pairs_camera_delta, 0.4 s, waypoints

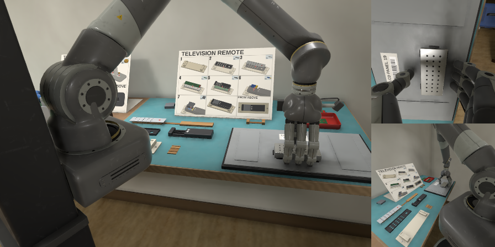R 334 73 772, 8 90 43, -28 43 -86, 92, tips 0 -59 176, 30 57 178, 0 57 178, -30 56 178. Base. Camera 463, -8 -90 -42

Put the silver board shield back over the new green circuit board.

position x=-1 y=-12 z=-5 grip=+1 thumb thumb_x=+0 thumb_y=+0 thumb_z=+0 index index_x=+0 index_y=+1 index_z=+0 middle middle_x=+0 middle_y=+0 middle_z=+0 ring ring_x=+0 ring_y=+1 ring_z=+0 | base forward=+0 left=+0 turn_left=+0.0
